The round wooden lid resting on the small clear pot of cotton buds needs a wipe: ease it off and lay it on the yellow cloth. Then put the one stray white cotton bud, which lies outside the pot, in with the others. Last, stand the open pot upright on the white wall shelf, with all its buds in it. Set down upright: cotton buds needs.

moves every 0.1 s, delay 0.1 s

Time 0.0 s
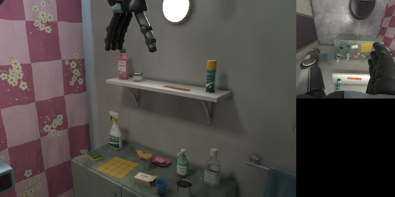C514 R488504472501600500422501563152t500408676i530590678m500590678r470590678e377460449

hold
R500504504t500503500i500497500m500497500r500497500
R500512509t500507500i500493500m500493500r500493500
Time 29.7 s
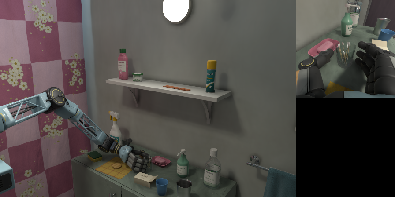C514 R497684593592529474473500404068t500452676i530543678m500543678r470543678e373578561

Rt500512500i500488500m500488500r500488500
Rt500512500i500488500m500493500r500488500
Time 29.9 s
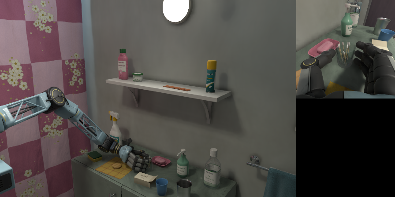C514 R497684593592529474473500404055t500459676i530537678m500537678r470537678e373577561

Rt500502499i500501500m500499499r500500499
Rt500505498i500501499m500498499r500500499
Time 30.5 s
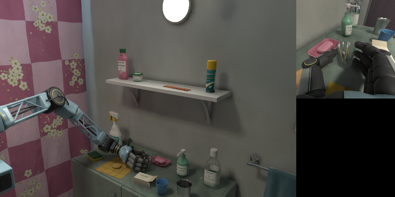C514 R497683593592529474473500404052t500461676i530534678m500536678r470534678e373577561

R497478496t500508498
R497474496
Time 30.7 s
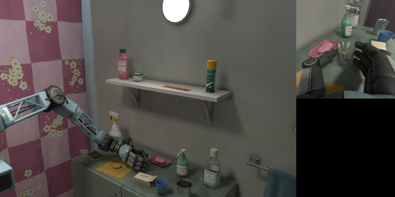C514 R497681593592529474473500404052t500461676i530534678m500536678r470534678e372575561

R497477496
R497484497
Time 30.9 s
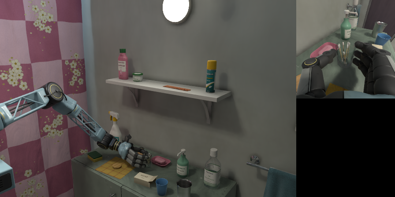C514 R496676592592529474473500404052t500461676i530534678m500536678r470534678e371570561

R499492498
R500496499
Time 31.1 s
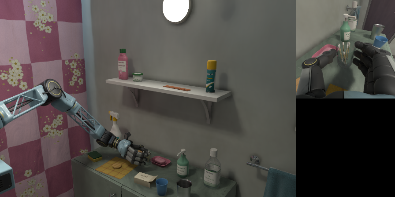C514 R495672591592530474473500404052t500461676i530534678m500536678r470534678e369566561

hold
hold
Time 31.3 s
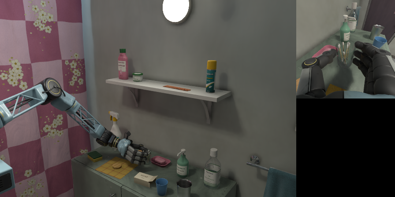C514 R495671591592530474473500404052t500461676i530534678m500536678r470534678e369566561

hold
R498492498500499500500
R496481496500498500500
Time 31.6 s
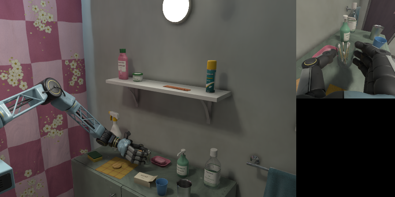C514 R495671591592529474473500404052t500461676i530534678m500536678r470534678e369566561

R494467494500497500500
R492458491499496500500
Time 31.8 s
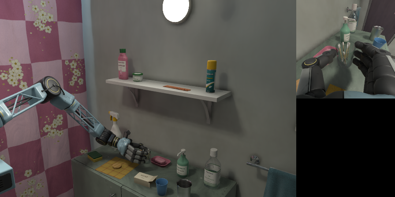C514 R495668591592529475474500403052t500461676i530534678m500536678r470534678e367562561

R491451490500495500500
R490445489500494500500
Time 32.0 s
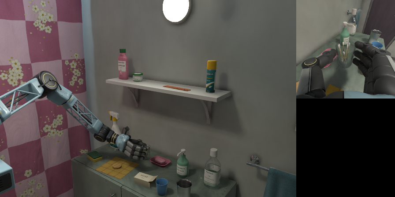C514 R493660589593529478477500403052t500461676i530534678m500536678r470534678e364554560

R490443490500494500500
R492443491500495500500
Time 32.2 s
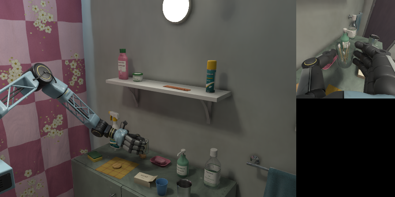C514 R491647587594529483482500402052t500461676i530534678m500536678r470534678e356539557

R493444492500495500500
R493444494500494500500
